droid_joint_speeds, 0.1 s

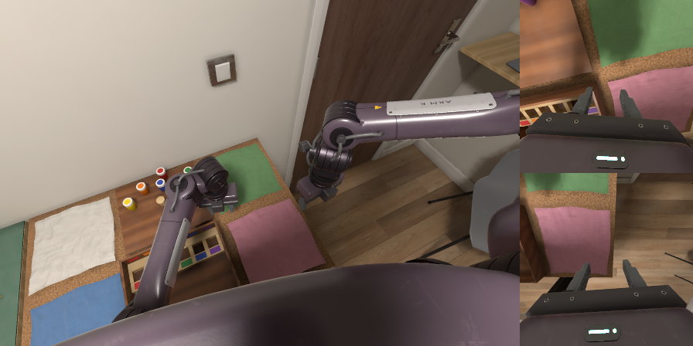R joints 89 56 -114 117 -68 -12 132, 378 -230 199, 0 0 -100, 30 -95 0, 60. L joints 11 -7 -17 81 -45 -95 57, 453 28 105, -1 1 -100, -11 -99 -1, 50. Torso joints 881. Base. Camera 124 -19 799, 53 -12 -84, -23 -97 0

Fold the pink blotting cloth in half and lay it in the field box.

[-0.12, -0.06, -0.10, -0.11, 0.17, -0.09, -0.74, 0.54, 0.01, 0.08, -0.37, -0.07, 0.01, 0.17, 0.03, 0.55, 0.000, 0.000, 0.000, 0.00]
